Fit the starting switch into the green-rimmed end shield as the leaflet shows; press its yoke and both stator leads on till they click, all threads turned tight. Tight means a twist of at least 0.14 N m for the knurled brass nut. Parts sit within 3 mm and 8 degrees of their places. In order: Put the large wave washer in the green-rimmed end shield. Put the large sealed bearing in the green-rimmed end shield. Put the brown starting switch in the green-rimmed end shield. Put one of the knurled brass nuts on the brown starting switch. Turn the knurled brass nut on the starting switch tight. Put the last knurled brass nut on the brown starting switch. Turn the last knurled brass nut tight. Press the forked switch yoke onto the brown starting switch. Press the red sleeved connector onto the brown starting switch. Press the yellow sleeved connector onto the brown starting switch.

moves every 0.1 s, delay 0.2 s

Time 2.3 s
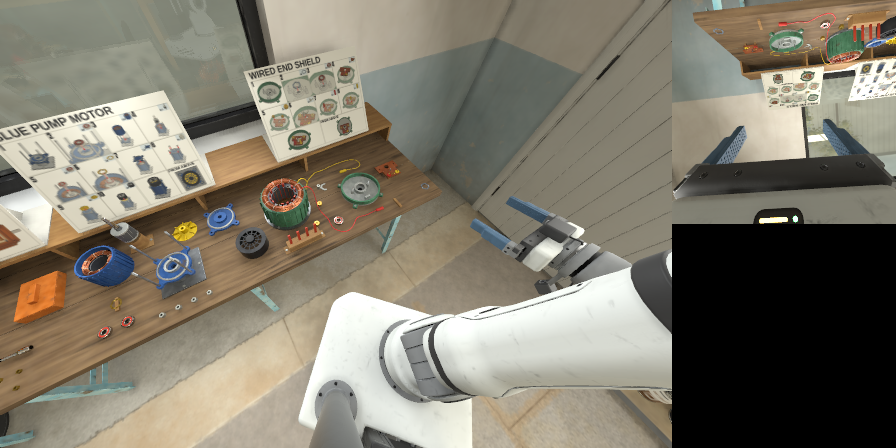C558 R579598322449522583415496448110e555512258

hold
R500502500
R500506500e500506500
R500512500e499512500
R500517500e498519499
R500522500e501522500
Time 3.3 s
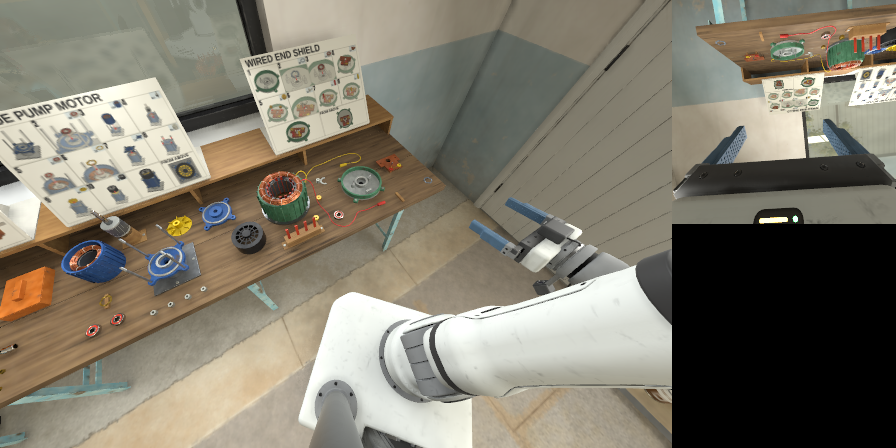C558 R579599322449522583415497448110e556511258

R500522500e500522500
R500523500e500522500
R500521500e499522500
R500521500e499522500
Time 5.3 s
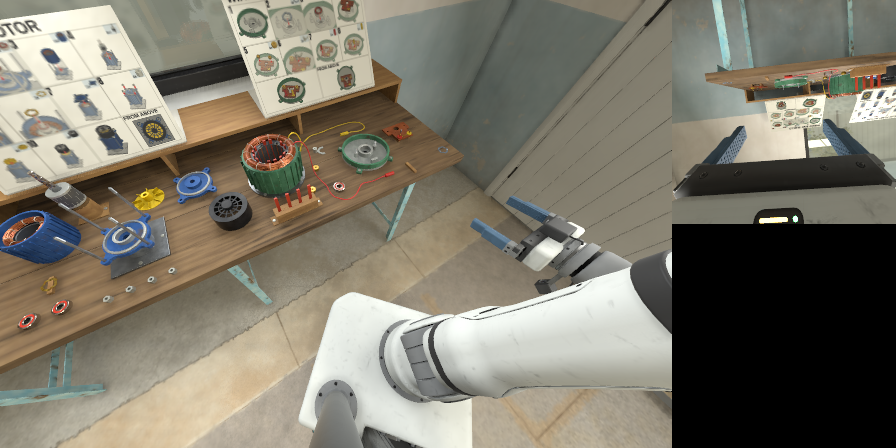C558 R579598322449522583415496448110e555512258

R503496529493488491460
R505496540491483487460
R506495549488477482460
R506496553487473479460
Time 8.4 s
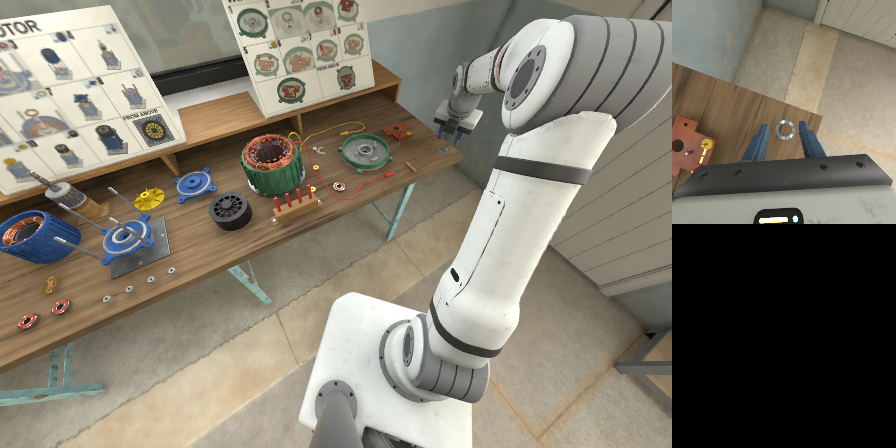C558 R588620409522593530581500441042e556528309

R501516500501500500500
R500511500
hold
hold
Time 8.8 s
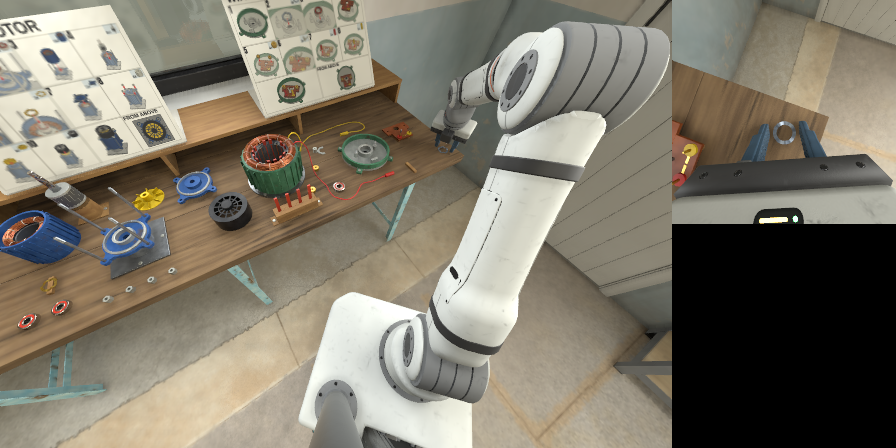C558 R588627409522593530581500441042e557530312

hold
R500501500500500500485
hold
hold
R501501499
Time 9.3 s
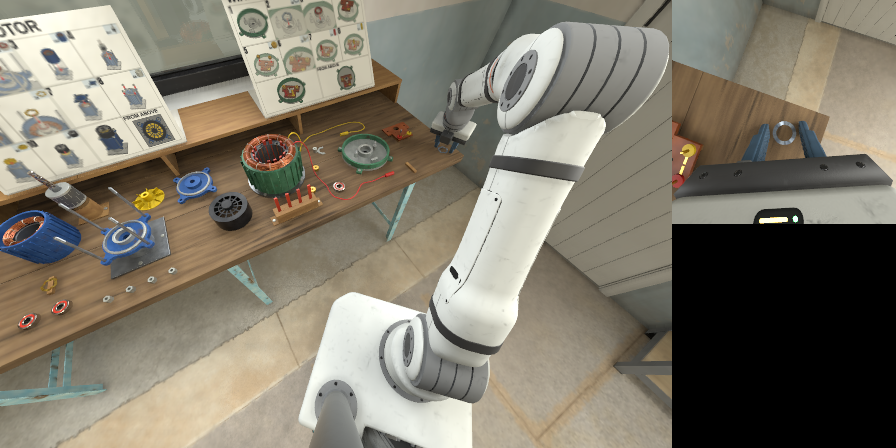C558 R588627409522592531581500441037e557530312

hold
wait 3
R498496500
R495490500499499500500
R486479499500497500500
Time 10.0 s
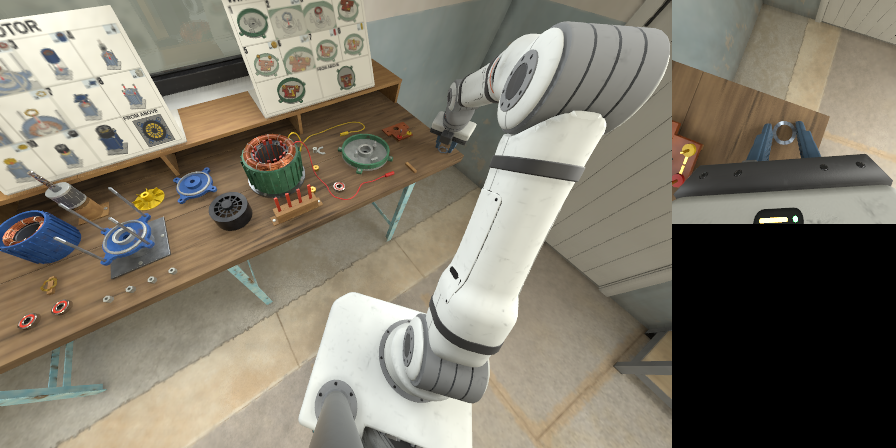C558 R588627409522593531581500441033e557530312

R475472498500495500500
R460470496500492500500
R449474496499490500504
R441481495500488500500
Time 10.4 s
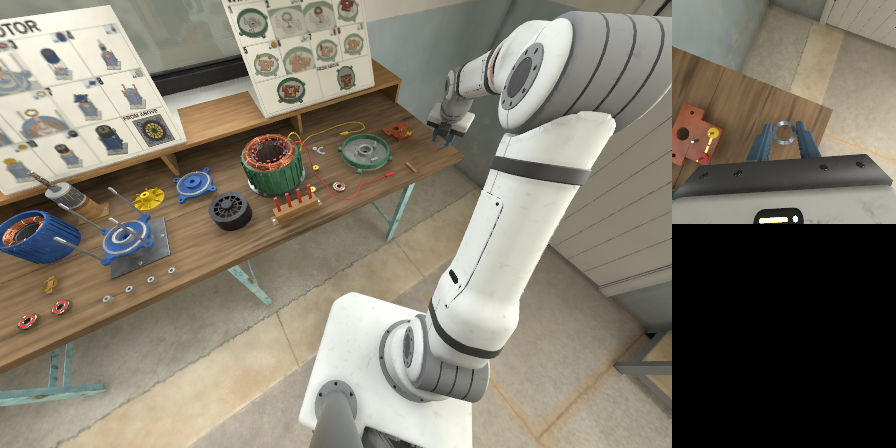C558 R581619409521593532584500445034e554527308

R438487495500486500500
R436494495500485501500
R435499495499485501500
R435502495500486501500
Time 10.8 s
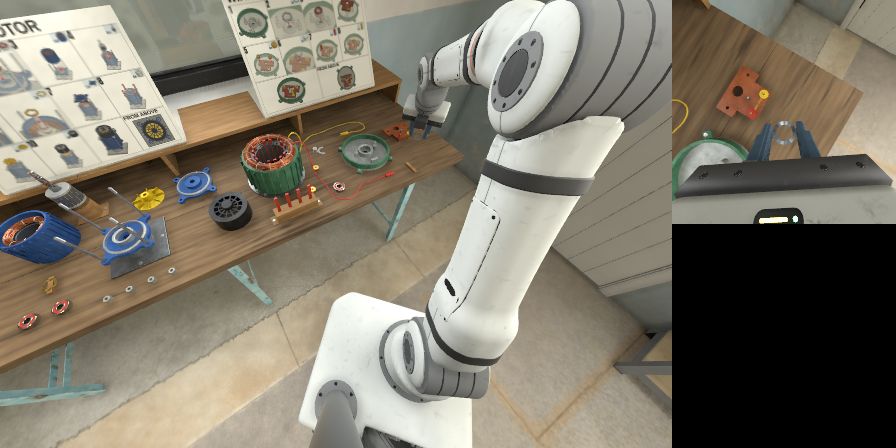C558 R558612406515592535592499461033e546523302

R437504494500487500500
R444506494500489500500
R452506496500491500500
R466505497500494501500
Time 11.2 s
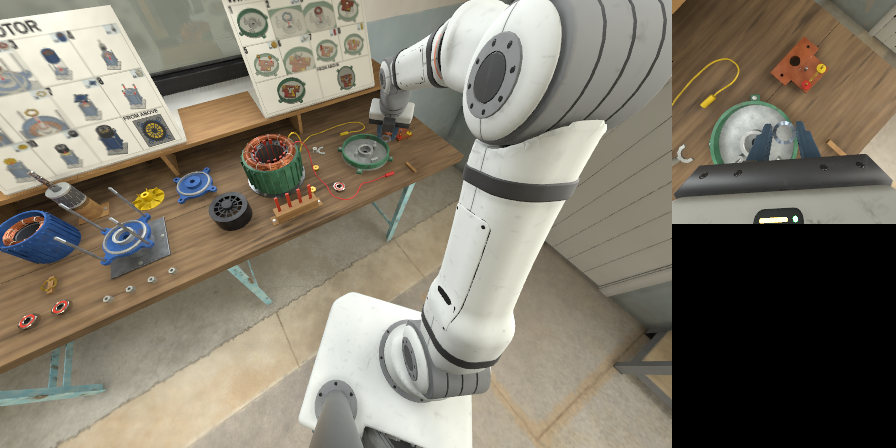C558 R532613404509593537598499479033e539521299

R479503498
R491502499
hold
hold
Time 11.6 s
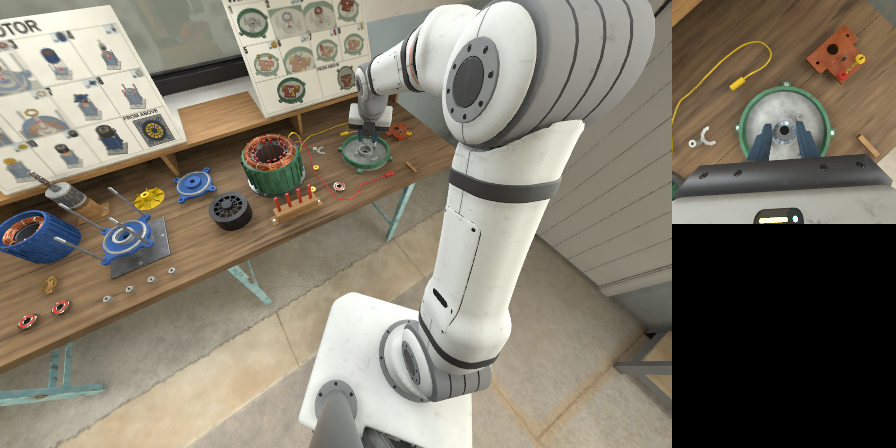C558 R520615403506593537599500486033e534522299

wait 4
R500503500
R500508499
R501513499
R501514498500499500500
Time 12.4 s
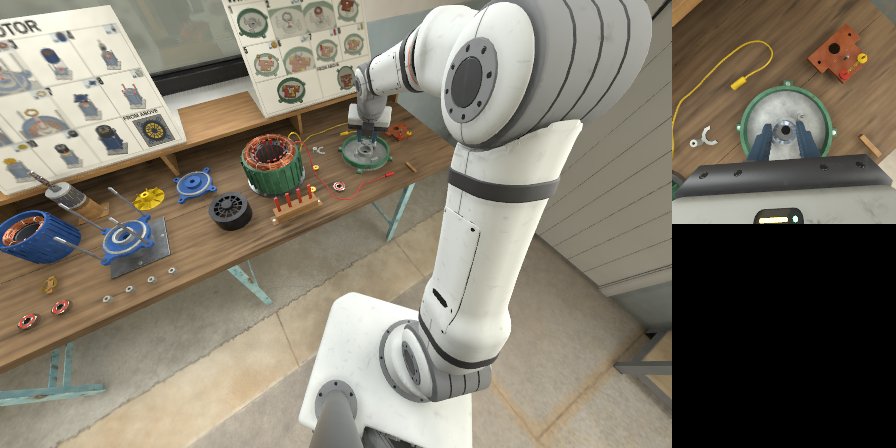C558 R520615403505593537599500485033e534522299

R501511499
R501507499500500500510
R500503500500500500506
hold
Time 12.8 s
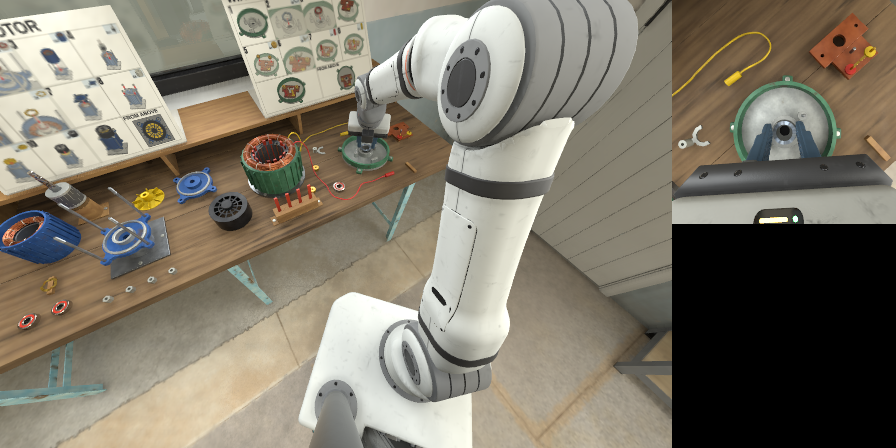C558 R520620402505593537599500486033e534523301

R500500500500500500500
R500500500
hold
hold
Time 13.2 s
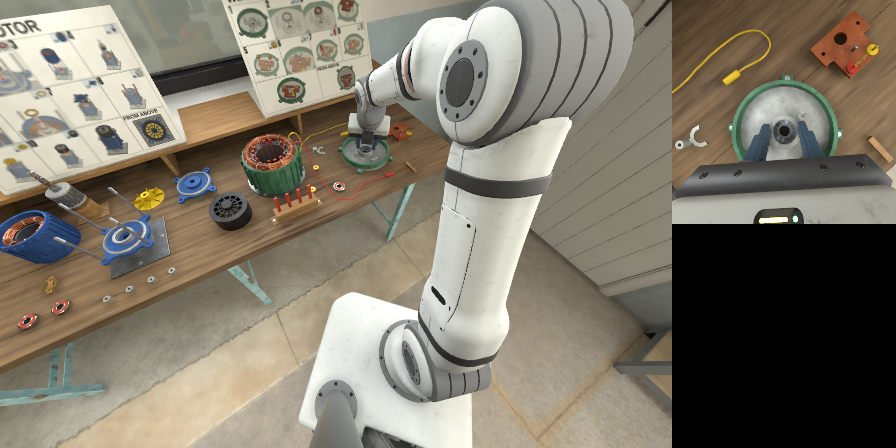C558 R520621402505593537599500486039e534523301

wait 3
R500495500
R499488498500500500507
R494480490500498500500
R488476480499494500500
R479480466498489500500
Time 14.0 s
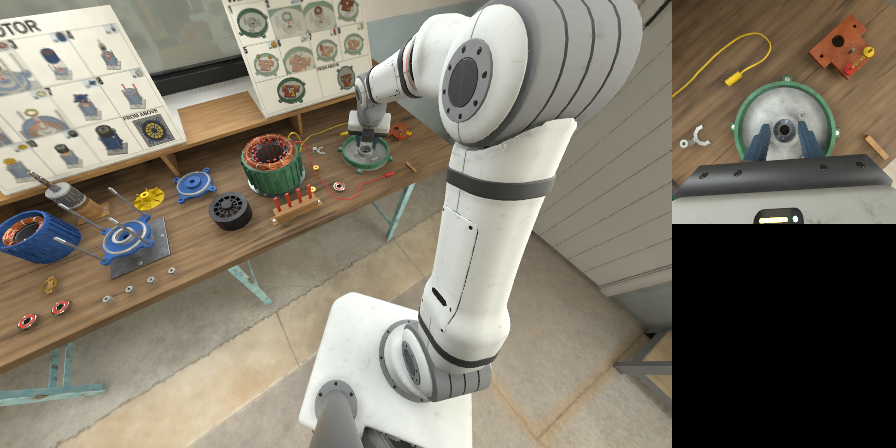C558 R520618402505593537599500486039e534522300

R472487456497485500500
R467498447496481500500
R466504446496479500500
R469510449496481500500
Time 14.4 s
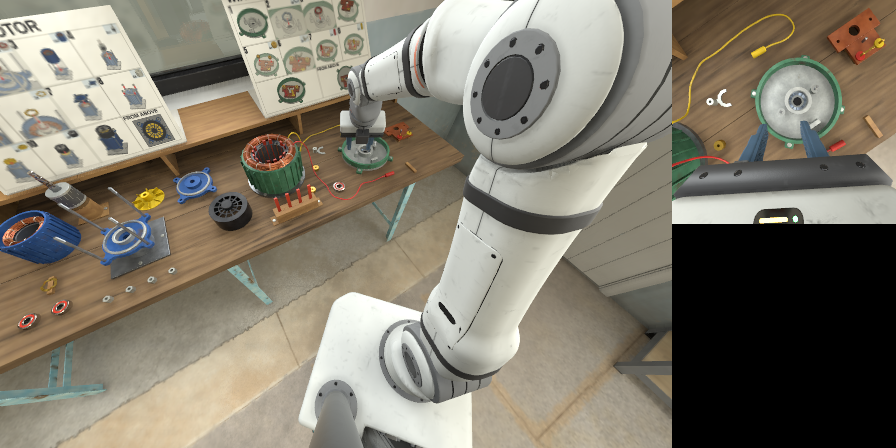C558 R511611387500594535600499502046e534517289

R473511457497484500500
R481509469498489500500
R489506481498494500500
R495503491
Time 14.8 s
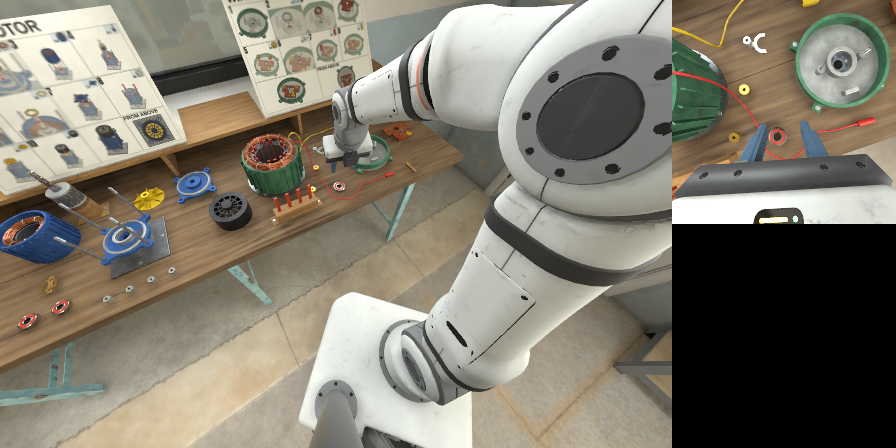C558 R500615368492595530596500527046e535514277

hold
hold
hold
hold
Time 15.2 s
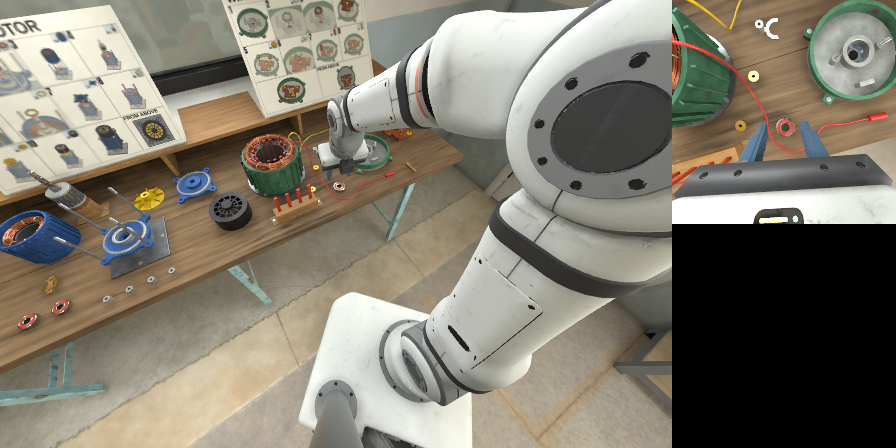C558 R498616365491595529595500530046e535513275

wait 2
R500507500
R500515499
R500522499
R501522499
R501518499
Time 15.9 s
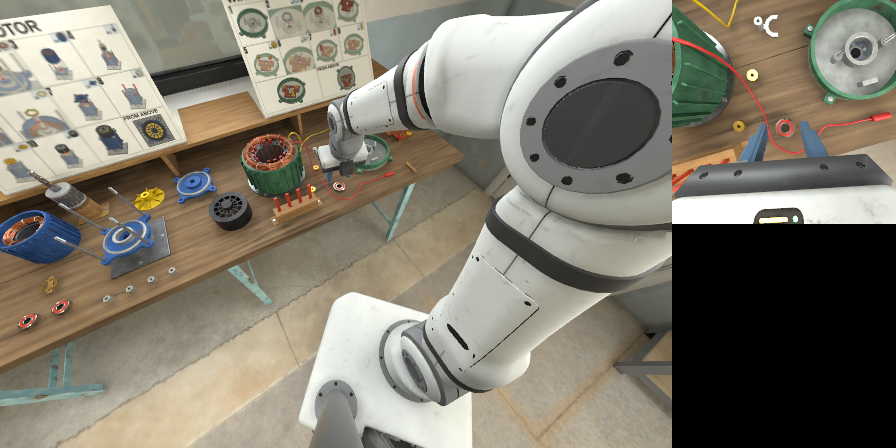C558 R498619364491595529595500530046e534514276

R500511500
R500504500501499500500
R500501500
R500500500500500500500
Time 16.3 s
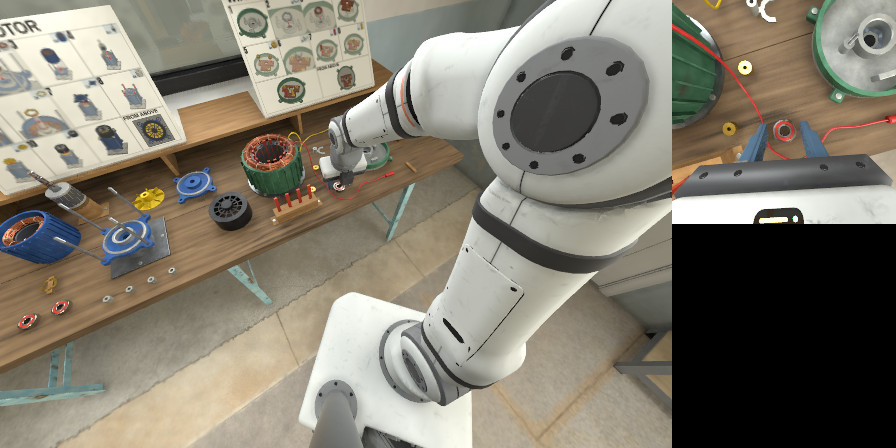C558 R498626364491595529595500530046e533515280

R500500500500500500460
R500500500500500500460
R500499499500500500460
R500500500500500500463
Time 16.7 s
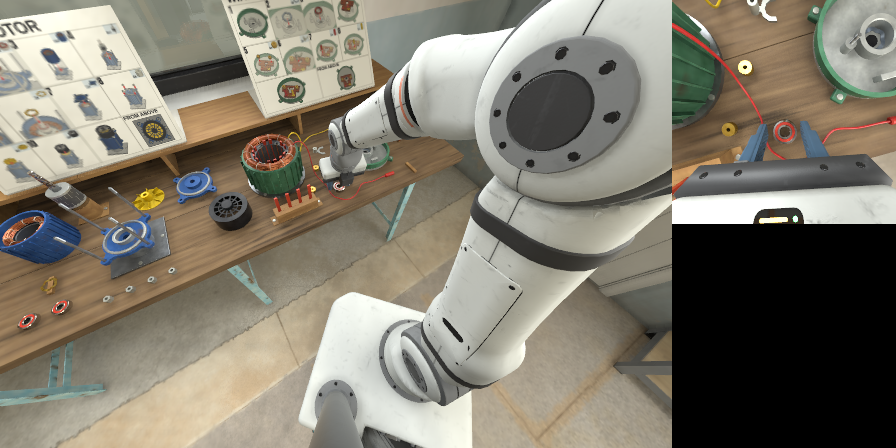C558 R498627364491595529595500530046e533515280

hold
hold
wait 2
R501495500
R503488499
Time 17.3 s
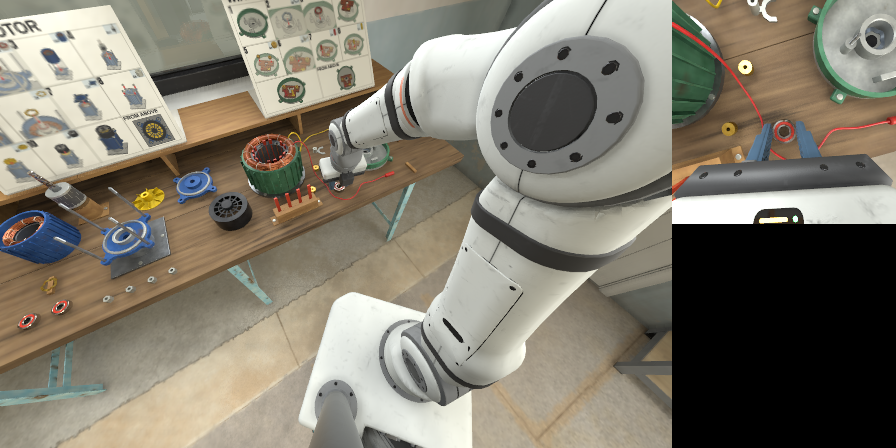C558 R498626364491595529595500530034e533515280

R510478498
R519470499
R529467504500501500500
R535470512
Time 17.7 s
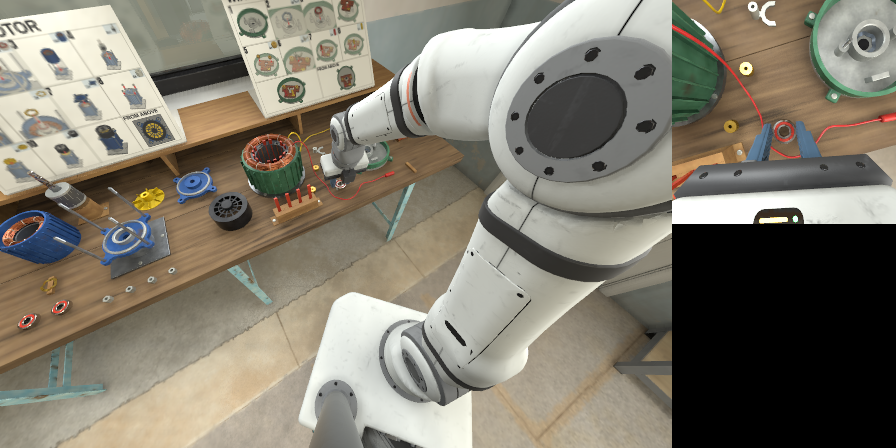C558 R500622364491595529595500531034e534514277

R538479525499501499500
R537488537
R533496546
R527501549
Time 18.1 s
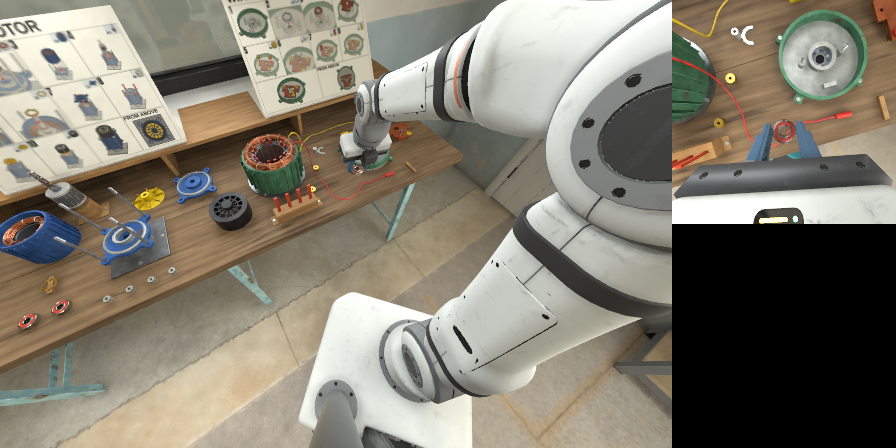C558 R512611369491595529595500530034e539513273

R518506550
R508512547
R497515539501499500500
R489515530
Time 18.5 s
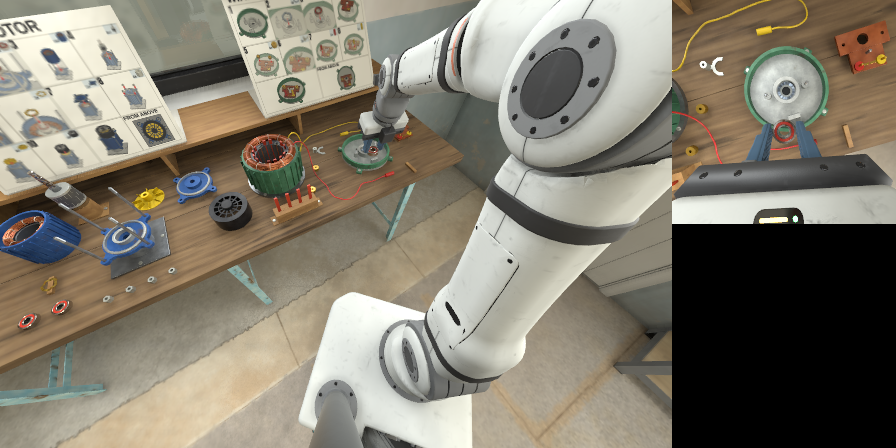C558 R523610388492596528596500530034e539517288

R487512519
R490508511
hold
R499501501
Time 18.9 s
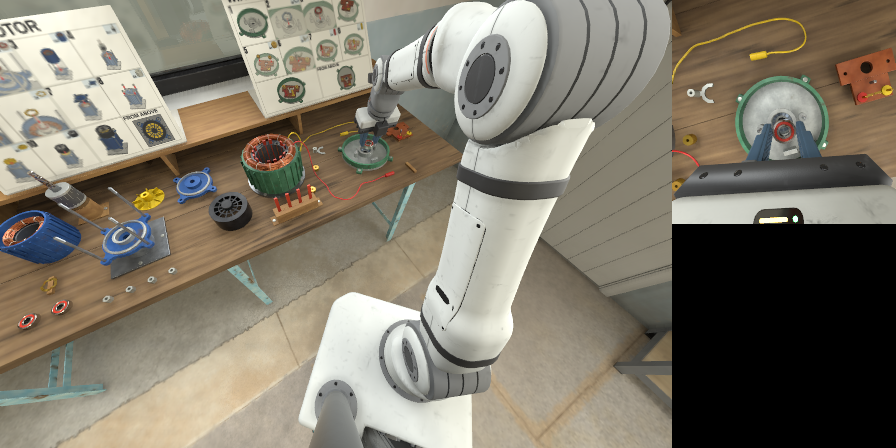C558 R521616401491596528595499530034e537522300

R500500500
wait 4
R500502500
R500506500
R500509500
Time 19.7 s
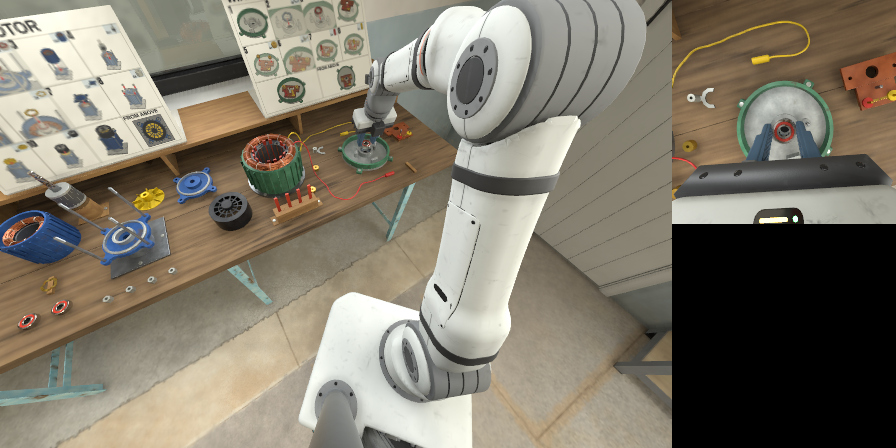C558 R519617402491595529595499530034e537523302

R501509499
R501506499
R500504500500500501510
R500502500500500500505
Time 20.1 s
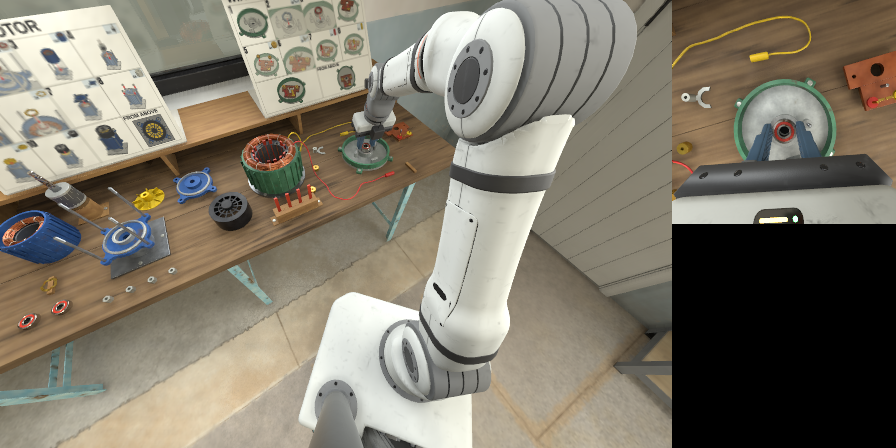C558 R519620402491595529595499530034e537524303

R500501500
hold
hold
hold
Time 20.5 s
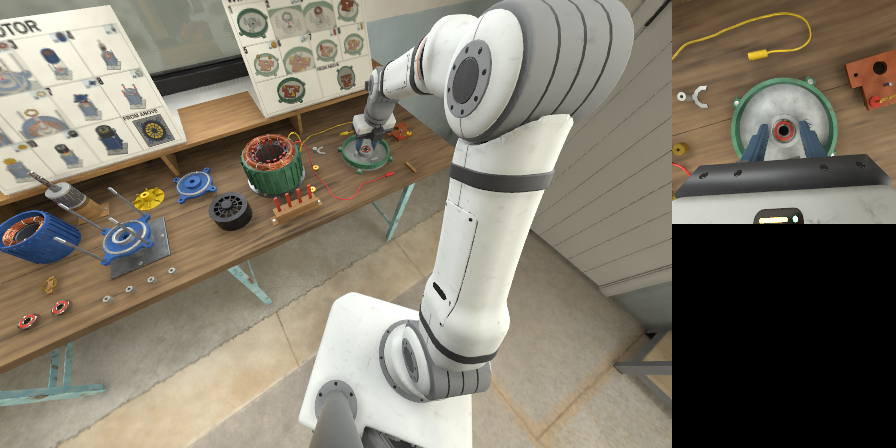C558 R520621402491595529595500530043e536524303

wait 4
R500495500
R500488501
R501475501
R503466503500500501540
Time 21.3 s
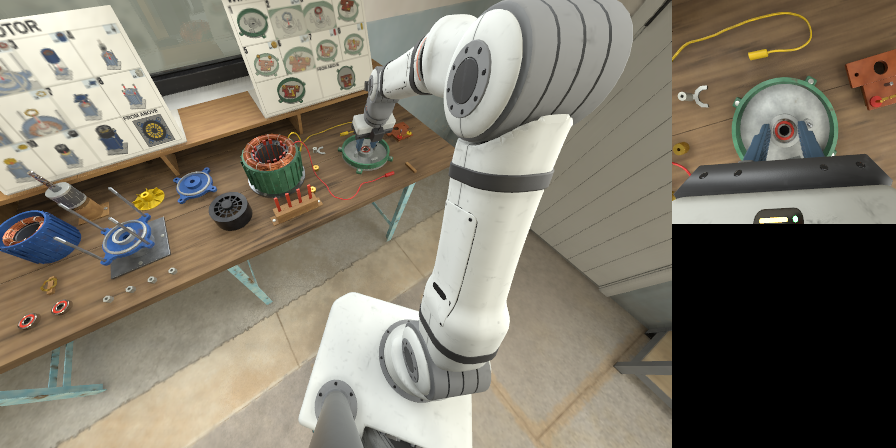C558 R519621402491595529595500530039e537524303

R511465510501499501540
R520472519501497501540
R531488531502494501540
R539503538502492502540
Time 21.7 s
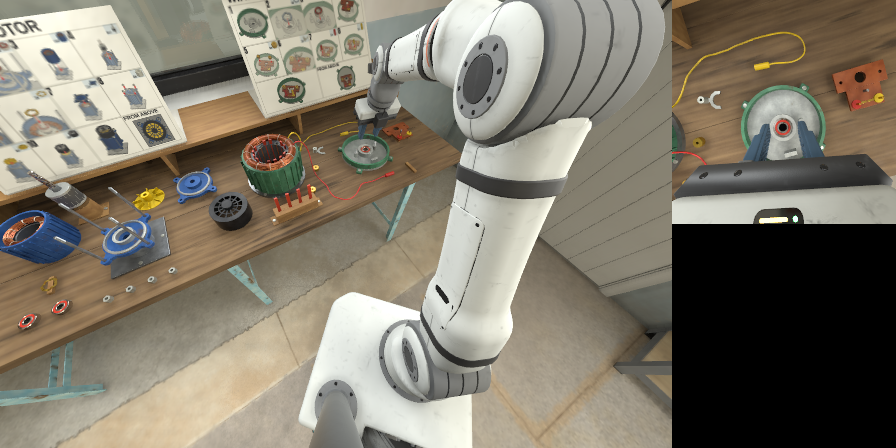C558 R521609404490595529595500531039e538522301

R543514543503491502540
R543518543505491502540
R538518538505492501535
R532518531504493501500
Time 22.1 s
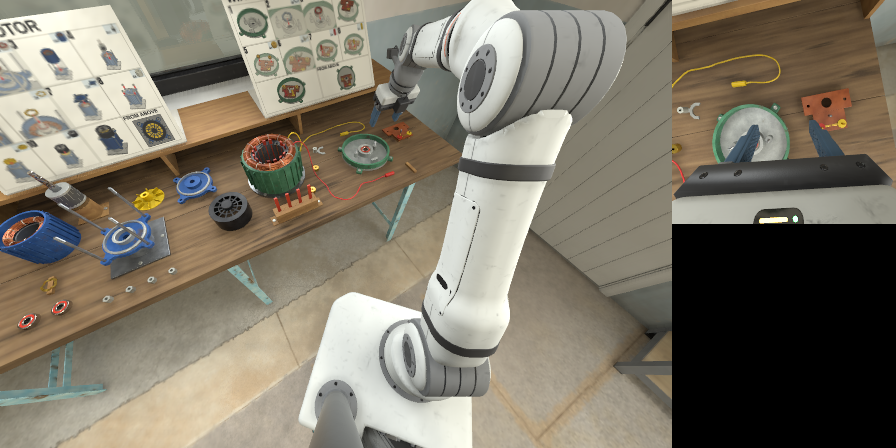C558 R535608418485594530592501540075e544528311

R521514521503496501500
R513510512503498500500
hold
R501501501
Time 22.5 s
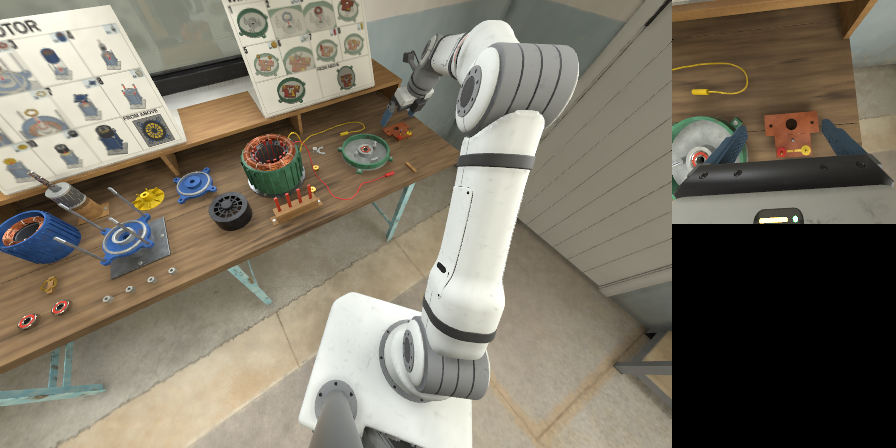C558 R548615431480592533587501549110e550537322

R500500500500500500500
hold
hold
hold
hold
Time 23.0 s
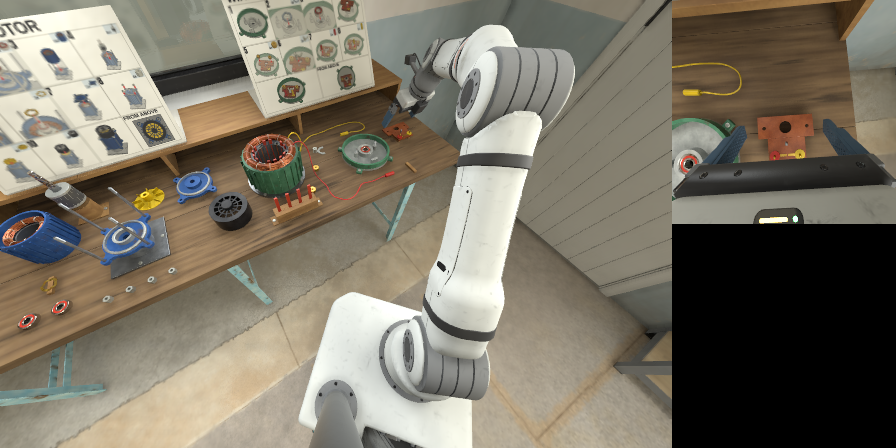C558 R549616432480592535587500550110e551538323

R500506500
R500513501
R500520501500501500500
R500522500
R500518500
R500511500
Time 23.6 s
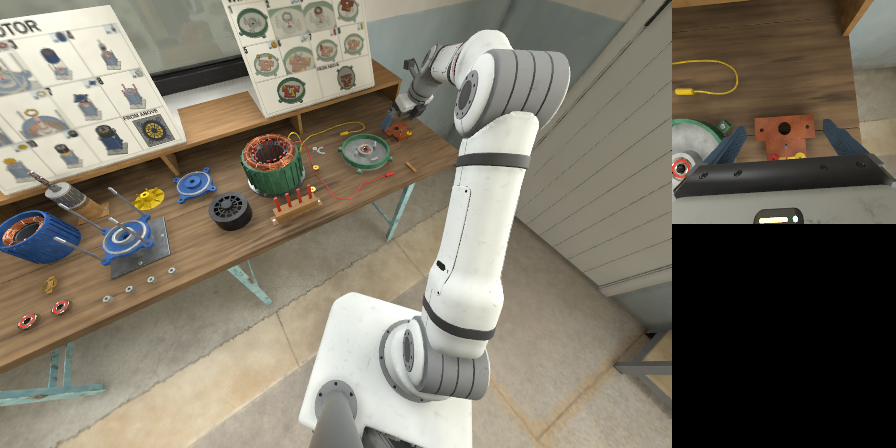C558 R549620432480592535587500549110e551539324

hold
hold
hold
R500500500500500500460
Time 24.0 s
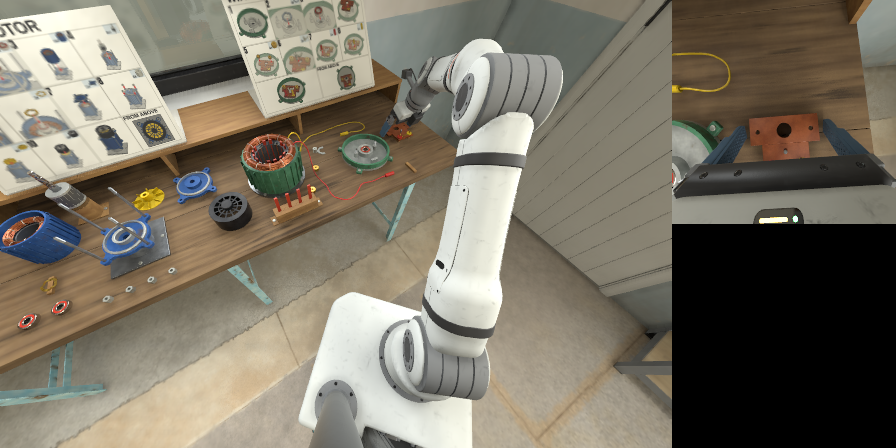C558 R549626432481592535587500549110e551541326

R500500500500500500460
R500500500500500500460
hold
R500500500500500500460
R500500500500500500490
R500500500500500500490
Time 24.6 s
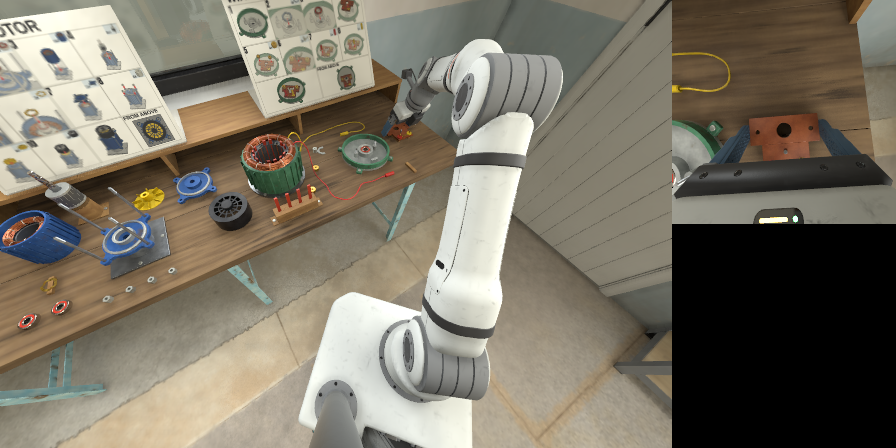C558 R549626433481592535587500549096e551541326

R500499499500500500490
hold
hold
R500500500
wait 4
R500494499
R499486497
R497473490
R494464482
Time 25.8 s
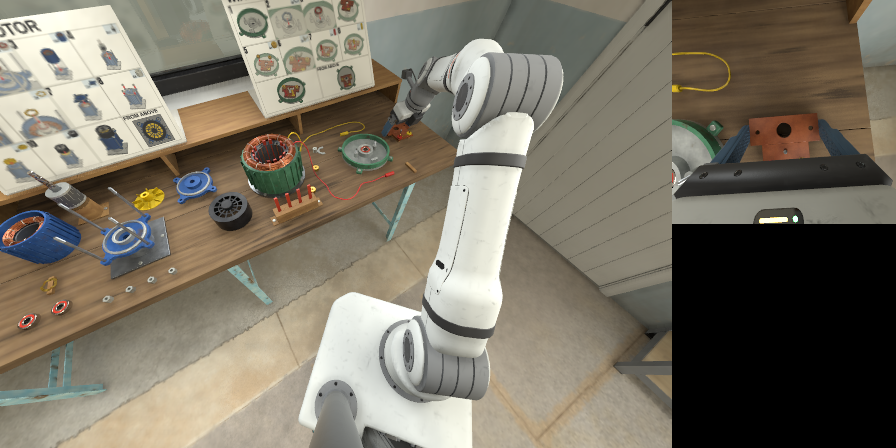C558 R549625432481592535587500549095e551540325

R488459472
R481461464
R472471458
R465484457
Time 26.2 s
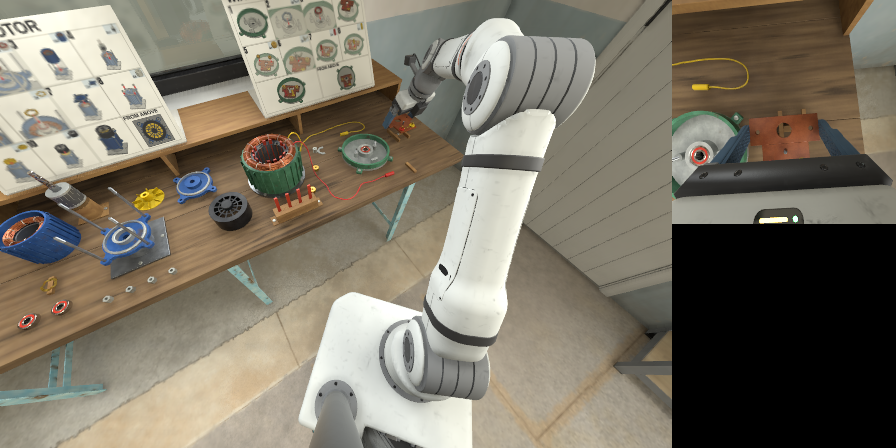C558 R547613426481592535587500548095e550533317

R459501461
R457514467
R461523475
R469524483
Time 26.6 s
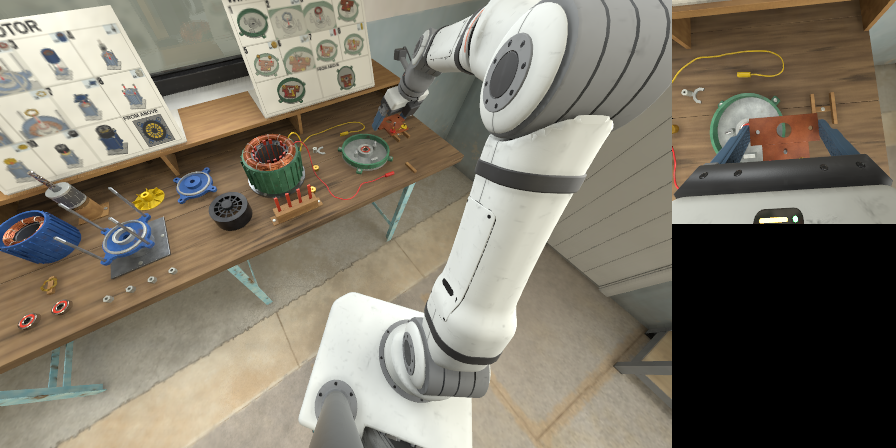C558 R534606409481591536587499548095e544522301

R479519491
R487512495
R494505498
R498502499
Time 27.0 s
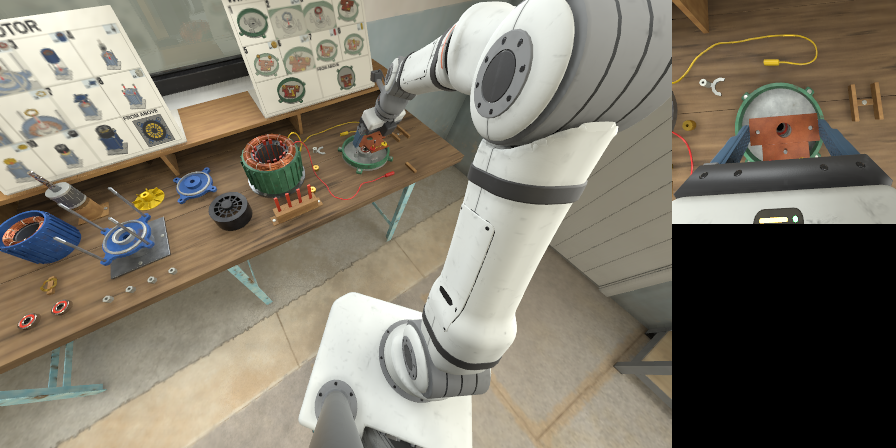C558 R521614401481592535587500549095e540521298

hold
hold
hold
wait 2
R500500500
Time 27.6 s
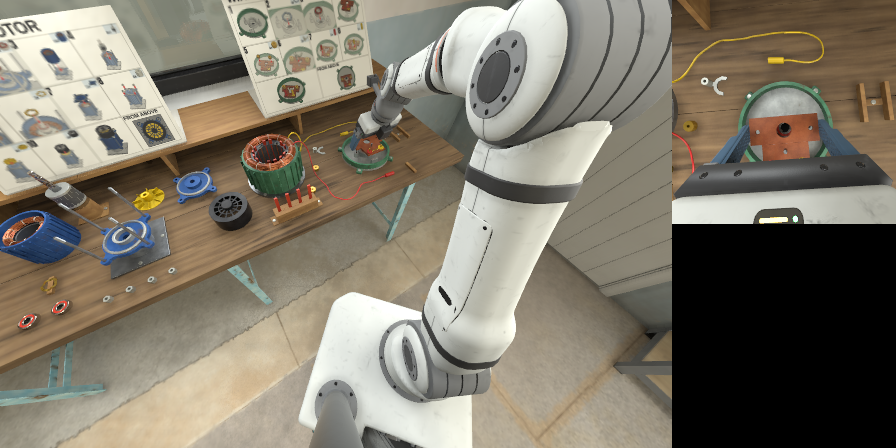C558 R520616401481592535587500549095e539521298

R500502500
R500504501
R501505501
R501505500
R500506500
R500506500
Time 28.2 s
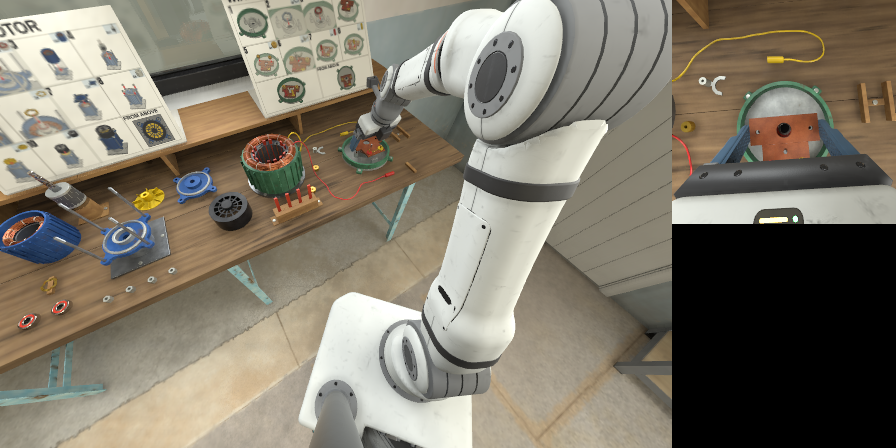C558 R520617401481592535587500549095e539521299

R500506500
R500506499
R500506499
R500506500
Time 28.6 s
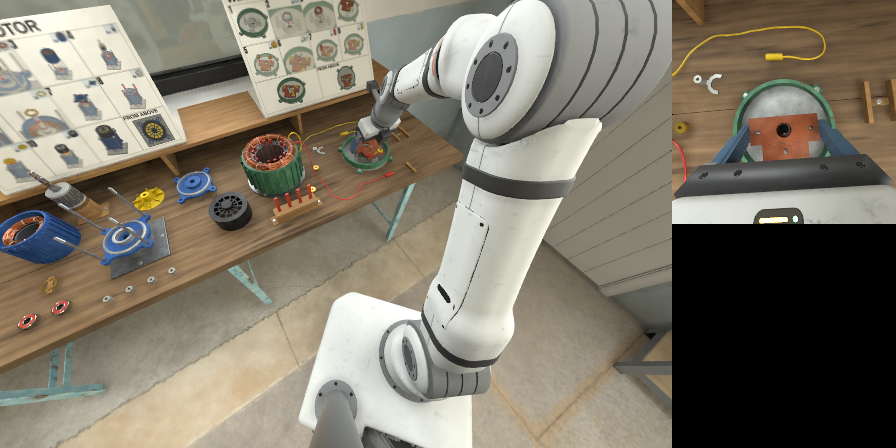C558 R520620401481592535587500549095e539522300

R500504500
R500503500500500500510
R500501500500500500508
hold
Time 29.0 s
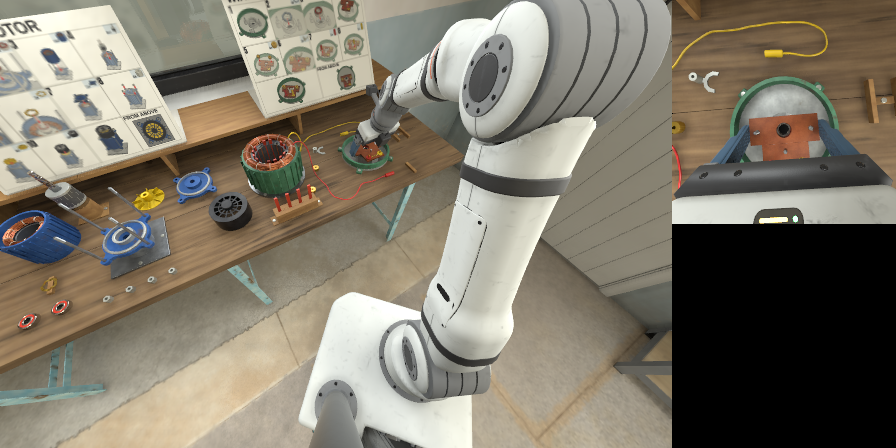C558 R520622401481592535587500549095e539522301

R500500500
hold
hold
hold
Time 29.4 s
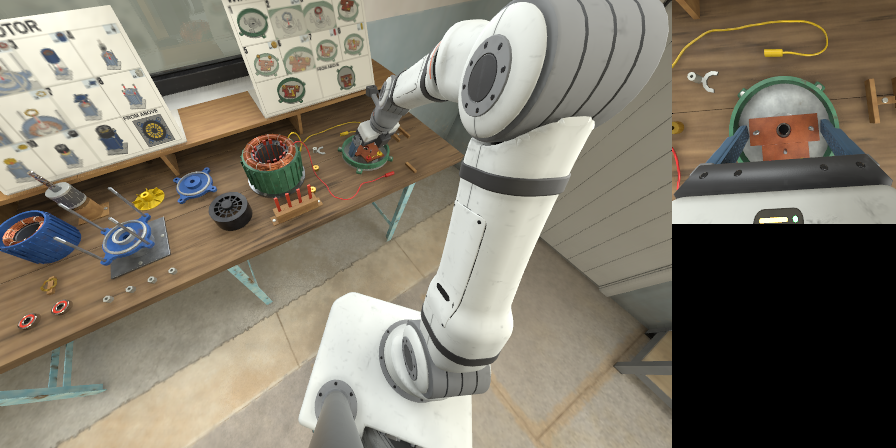C558 R520623401481592535587500549103e539523301

hold
R500495500
R500489500
R499478499500501501500
R496469498500502501460
R488464494498508504460
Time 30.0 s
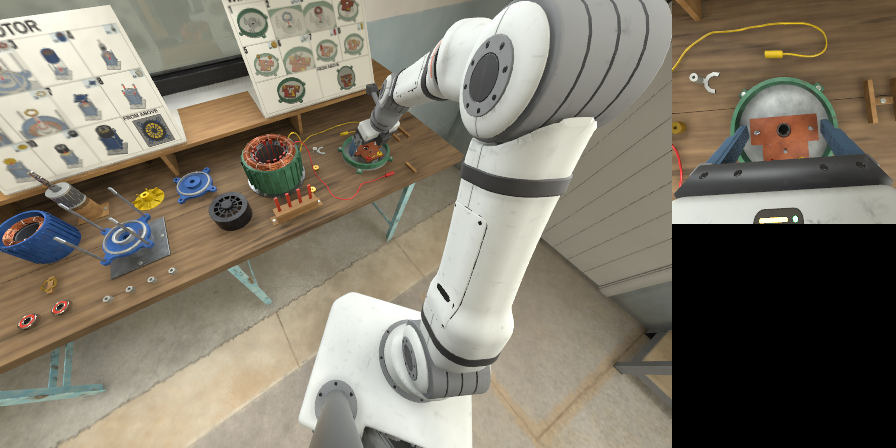C558 R520621401481592535587500549103e539522300

R479466490496515507460
R470479486493524510460
R464492484490531512460
R463506484487536512460
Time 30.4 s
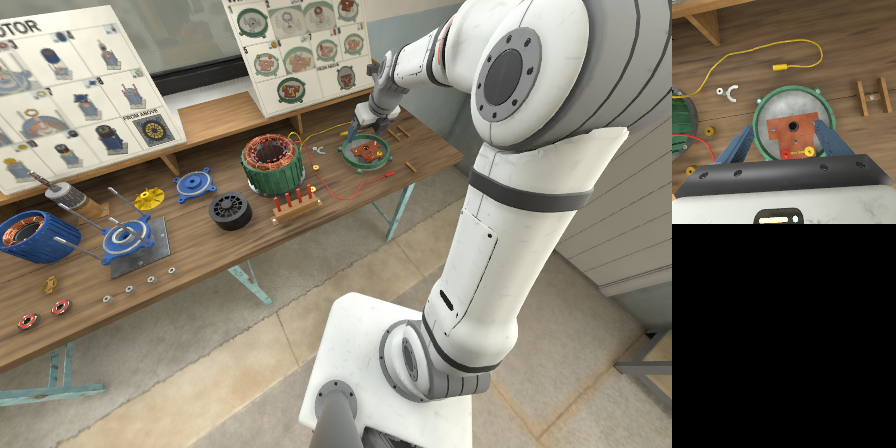C558 R516608399480592535592506539083e538519294

R465512485485539510464
R468515486484539507500
R469515486483540504500
R469514486483539501500
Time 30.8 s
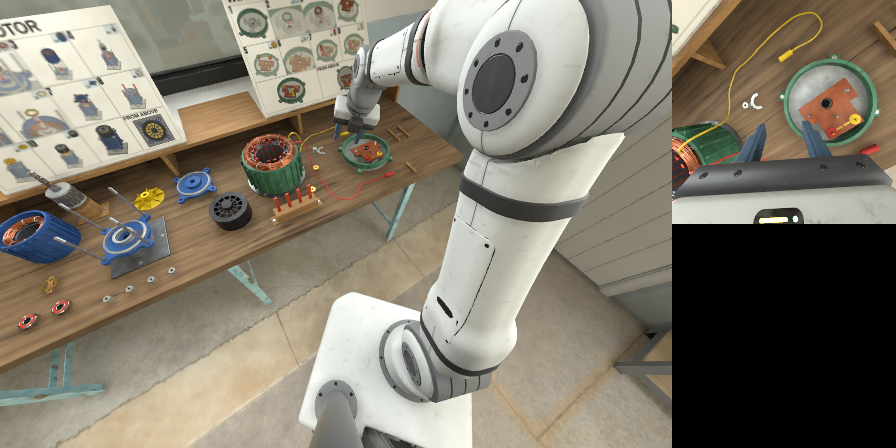C558 R501608392481594529597523491047e534519293

R468513486483538498500
R470512487484534496500
R473510487487530495500
R480507490491521495500
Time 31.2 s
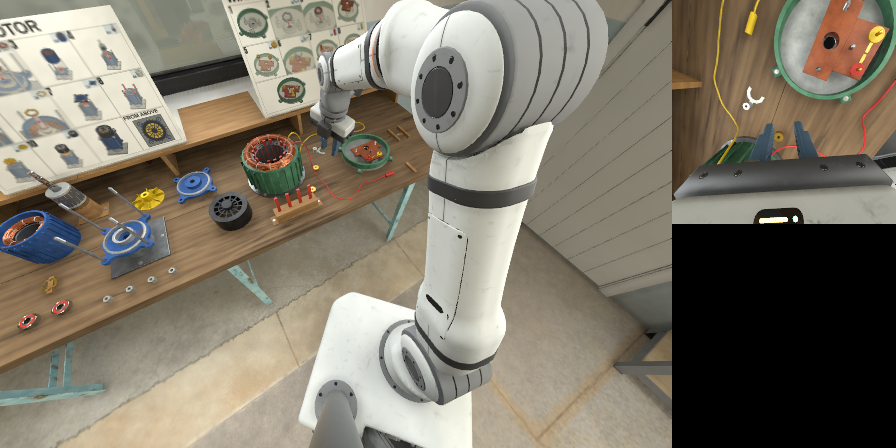C558 R489614387491599514577516438029e526523299

R486504493494513496500
hold
R498501499499502500500
R500500500
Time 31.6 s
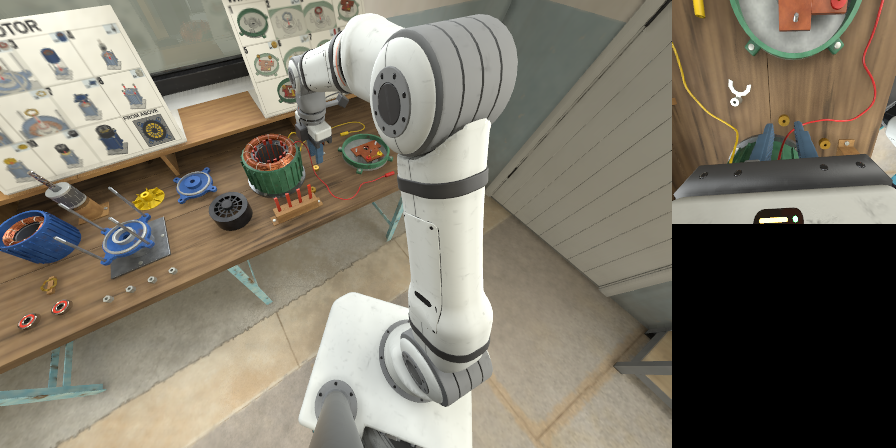C558 R480617382500600501554501416029e519527304

hold
hold
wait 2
R500507500
R500514500
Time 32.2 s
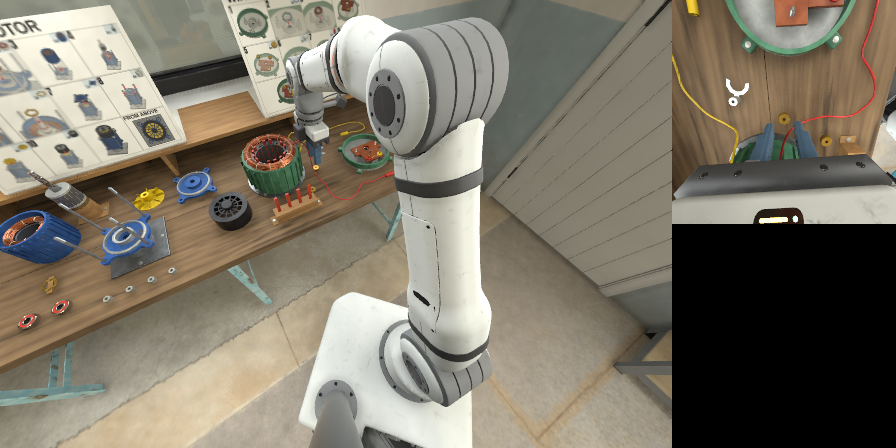C558 R480617382500600500552500415029e519528305

R500521500
R500521500
R500517500
R499511500
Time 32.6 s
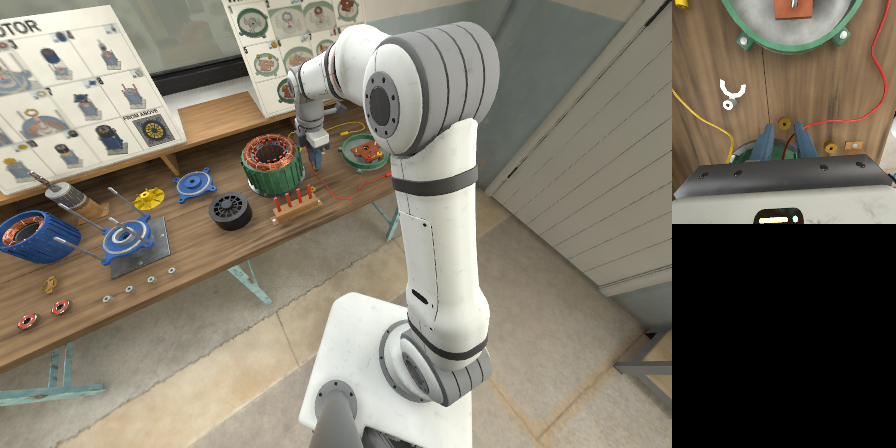C558 R480623382500600500552500415029e518529306

hold
hold
R500500500
R500500500500500500471
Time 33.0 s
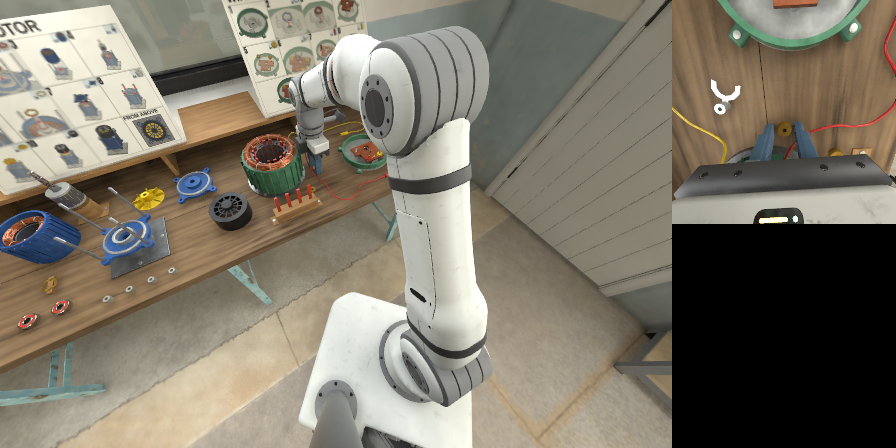C558 R480627382500600500552500415029e517530308

hold
hold
hold
hold
hold
